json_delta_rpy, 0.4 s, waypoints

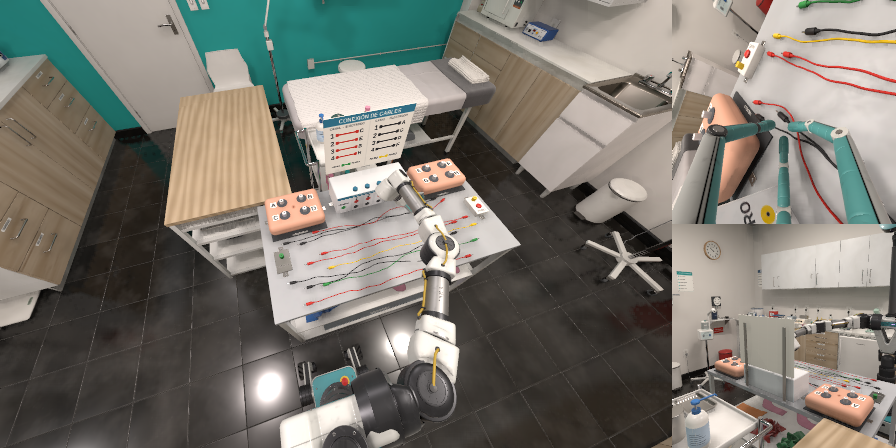R 722 -635 48, 1 -77 -64, -1 64 -77, 20, tips 0 -22 200, 12 6 200, -12 6 200. Base. Camera 150 -28 971, 53 -14 -84, -27 -96 0

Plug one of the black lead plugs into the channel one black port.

{"arm": {"position": {"x": -1.1, "y": -19.3, "z": -5.9}, "rotation": {"roll": 0.0, "pitch": 0.1, "yaw": 0.5}, "thumb": {"thumb_x": 0.0, "thumb_y": -0.1, "thumb_z": 0.0}, "index": {"index_x": 0.7, "index_y": 0.3, "index_z": 0.0}, "middle": {"middle_x": -0.7, "middle_y": 0.3, "middle_z": 0.0}}}
